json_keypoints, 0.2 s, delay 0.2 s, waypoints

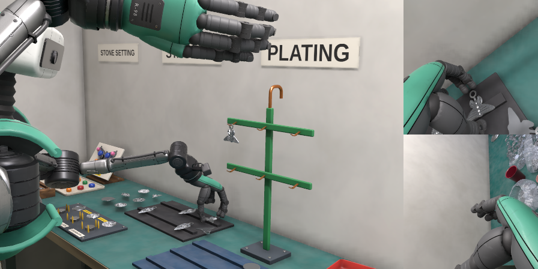R 339 -413 551, 97 24 -1, 23 -93 -27, 96, tips 15 -12 123, 21 106 124, 4 106 125, -13 107 122, -28 104 102. L 662 255 28, 2 0 -100, -98 -20 -2, 51, tips 15 -14 125, 24 -80 125, 6 -80 125, -10 -40 66, -22 -39 59. Base. Camera 28 -947 497, 44 88 -17, 90 -45 0
{"right": {"points": [222.4, -442.2, 551.5, 325.3, -358.8, 566.6, 352.2, -467.0, 534.8], "thumb": [14.9, -12.1, 123.1], "index": [21.1, 105.7, 124.2], "middle": [3.9, 106.3, 125.3], "ring": [-12.5, 106.7, 121.6], "little": [-28.2, 104.4, 102.2]}, "left": {"points": [659.3, 254.9, 148.3, 626.8, 247.5, 27.6, 696.6, 261.6, 29.0], "thumb": [14.7, -13.9, 124.5], "index": [23.6, -79.9, 125.4], "middle": [6.0, -80.2, 125.1], "ring": [-9.6, -40.3, 66.0], "little": [-21.6, -39.4, 59.3]}, "base": [0.0, 0.0, 0.000]}

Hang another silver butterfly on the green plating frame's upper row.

{"right": {"points": [222.2, -442.7, 551.7, 325.0, -359.2, 566.7, 352.0, -467.4, 534.7]}, "left": {"points": [659.5, 254.4, 141.8, 627.3, 247.0, 21.1, 697.0, 261.2, 22.6], "thumb": [14.8, -14.4, 124.5], "index": [23.6, -79.4, 125.4], "middle": [6.0, -79.9, 125.1], "ring": [-9.6, -40.3, 65.4], "little": [-21.2, -39.5, 57.9]}, "base": [-0.3, 0.4, 0.000]}
